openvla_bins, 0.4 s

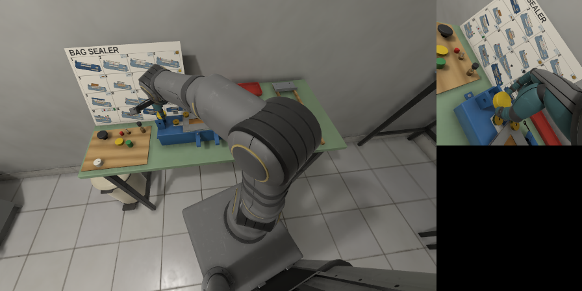R -202 -117 603, 0 55 84, -47 -74 49, 17, tips 13 18 104, 12 59 105, 5 37 54. Base. Head -25 57. Camera 1374, 0 -54 -84

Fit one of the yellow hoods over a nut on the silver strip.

145 136 153 130 116 108 7 128 128 128 128 128 128 128 128 128 128 128 128 128 128
